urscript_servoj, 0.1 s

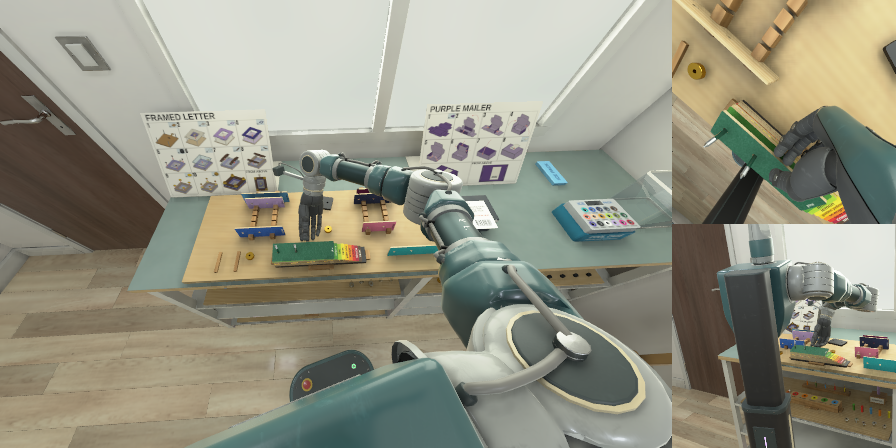R joints 63 26 -80 64 98 -87 45, 487 -42 873, -86 31 -41, 46 9 -88, 12, tips 15 33 125, 21 62 125, 4 59 126, -13 57 121, -27 59 109. Torso joints 757. Base. Head -18 56. Camera 122 -25 1466, 53 -17 -83, -31 -95 0
servoj([1.1044, 0.4612, -1.3932, 1.1169, 1.7135, -1.5249, 0.7780])
rq_move(222)
set_thumb([0.015, 0.033, 0.125])
set_index([0.021, 0.062, 0.125])
set_middle([0.004, 0.059, 0.126])
set_ring([-0.013, 0.057, 0.121])
set_little([-0.027, 0.059, 0.109])
set_torso([0.757])
set_base([0.000, 0.000, 0.0000])
set_head([-0.3186, 0.9767])

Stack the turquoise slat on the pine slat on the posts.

servoj([1.1771, 0.5637, -1.4252, 1.3077, 1.6680, -1.4756, 0.8802])
rq_move(216)
set_thumb([0.015, 0.032, 0.125])
set_index([0.021, 0.061, 0.125])
set_middle([0.004, 0.061, 0.126])
set_ring([-0.013, 0.061, 0.121])
set_little([-0.027, 0.063, 0.109])
set_base([0.000, 0.000, -0.0001])
